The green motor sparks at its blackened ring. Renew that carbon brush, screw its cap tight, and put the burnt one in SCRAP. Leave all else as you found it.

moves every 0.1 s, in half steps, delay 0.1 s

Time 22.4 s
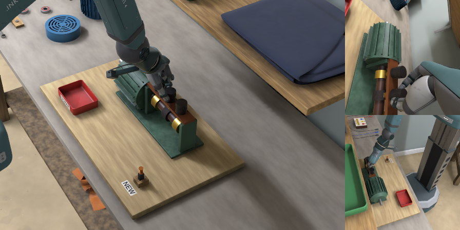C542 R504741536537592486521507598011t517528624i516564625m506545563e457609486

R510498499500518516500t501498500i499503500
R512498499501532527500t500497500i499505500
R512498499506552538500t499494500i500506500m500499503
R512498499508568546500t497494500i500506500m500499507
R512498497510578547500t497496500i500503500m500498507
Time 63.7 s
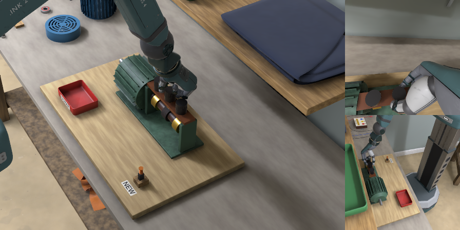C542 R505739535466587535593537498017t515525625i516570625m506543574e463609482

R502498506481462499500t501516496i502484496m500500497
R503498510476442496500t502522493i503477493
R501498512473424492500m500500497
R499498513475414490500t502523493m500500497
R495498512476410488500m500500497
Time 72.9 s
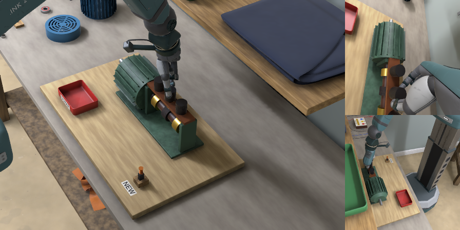C542 R505739536516591461514537592014t515526624i515567625m506544563e458612487

R498500501
hold
R498500501499502502500t501518495i502485496
R498500501499504502500t501506499i501495499
R500500500499510504500t500499500i500501500
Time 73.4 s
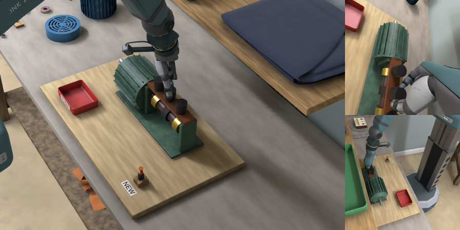C542 R505739537517591461513537592016t515525624i515567625m506545563e458612487

R502498499500524508500t500497500i500503500
R506498498504542514500t501498500i500503500
R510500497507564519500
R511500495510584522500
R511500493514592521500t500499500m500499504
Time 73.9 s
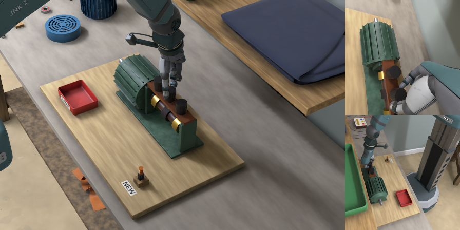C542 R505739537486593465549537579020t515522625i515570625m506545563e461614486

R508500492517592518500i500501500m500499506
R506498490521592515500m500500506
R505500488522592513500i500502501m500500506
R503502489528590511500
R501502487533586508500
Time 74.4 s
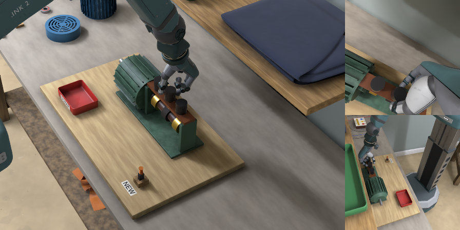C542 R505739536460591510590537522022t515521625i515573626m506544572e463611483

R497500488532568504500m500500502
R497500490525548502500m500500502
R499500496515526500500
hold
hold
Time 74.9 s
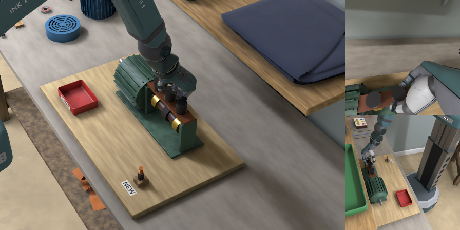C542 R505739535469585542593537493022t515521624i515573626m506543574e462608481

hold
R500500500498496501500t500505500i500493500
R500500500496494501500
R502500499494494502500t500505500i500493500
R501500502494490500500t500501500i500496499
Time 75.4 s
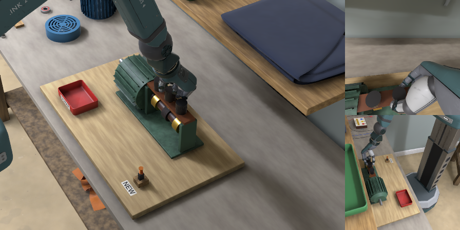C542 R506739535467586538593538496017t515524625i515569626m506543574e462608481

R499500504487478499500t500510498i501488497m500500499
R500498506481462499500t501519495i502480494m500500497
R501498510474440496500t502524492i504475491
R499498511471422493500m500500497
R497498511473414491500t502524492i504475491m500500497
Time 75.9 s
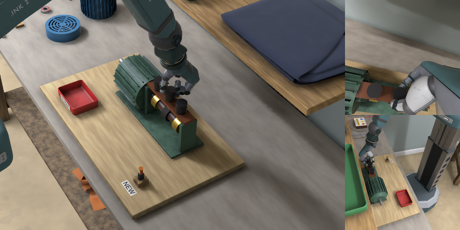C542 R506739536461592504588537530014t516526624i517567626m506544571e463612483

R495498512476410488500m500500497
R492498510479410485500m500500497
R490498509483410484500
R489500505485410481500m500500497
R488500503488412478500
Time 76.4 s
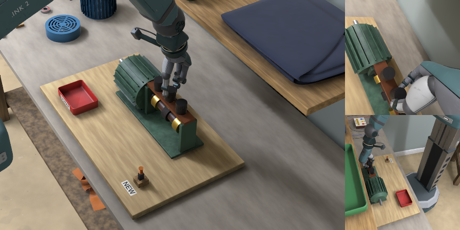C542 R505739536490593464544537582014t516526624i516567625m506544567e460614486

R490500501491428480500i503476492m500500497
R492500500494450485500
R496502499496474493500
R499500498t500522493i504475492m500501499
hold
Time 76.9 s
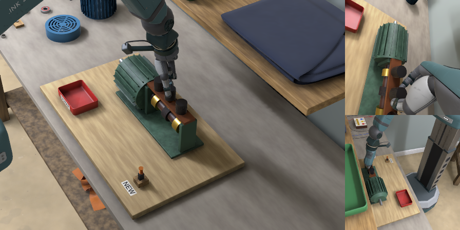C542 R505739537517591461513537592013t516528624i515567626m506544563e458612487

R501500498500500500500
R501500498
R501498498
R501480498
R501460498
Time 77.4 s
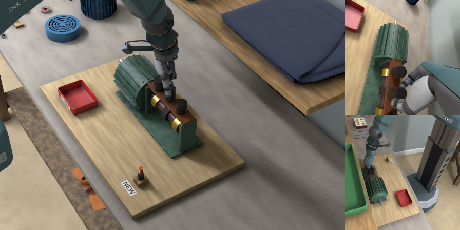C542 R505737537517591461513537592013t516528624i515567626m506545563e458611487

R501452498
R499458498
R500476500
hold
hold
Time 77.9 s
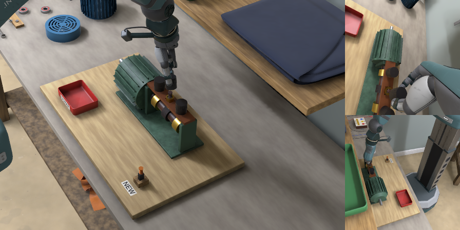C542 R505729537517591461513537592013t515528624i515567626m506545563e456605485

Rt500515496i504481494
R498498499t499508498i502487496m500501499
R485500489502508501500
R467502478507518502500
R447510464513528503500t501511498i502488497
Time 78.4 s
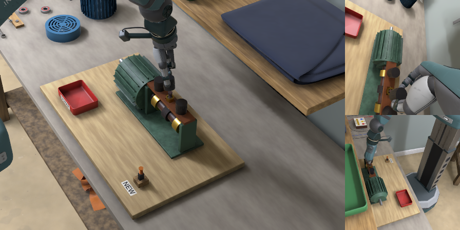C542 R501729534513592462518535592015t514526624i515566625m506546562e455602484

R430526454517536504500
R432558454520540505500t501513497i502488497
R444588461518538506500t501515496i502485496m500500501
R464612472514528507500t502517496i503483495
R481618484509520504500t502519495i503480494
